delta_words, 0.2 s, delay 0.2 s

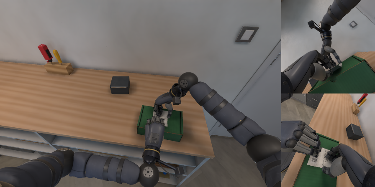R 116 525 376, 15 97 -20, -88 22 42, 29, tips 15 24 125, 21 68 126, 4 67 125, -12 69 121, -28 72 109. L 89 516 320, 19 57 80, -11 82 -56, 10, tips 15 -34 125, 21 -58 125, 4 -59 126, -12 -55 121, -28 -57 109. Base. Camera 619, 0 70 71, 100 0 0

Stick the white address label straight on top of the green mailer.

R right 2 down 9 near 1 tipnear 1 tipright 1 open 8t500500500i500506500m499509502r500506501l500500500 L left 1 up 3 near 5 tipaway 0 open 10t500506500i500496500m500495500r500492501l501491500 B500500500
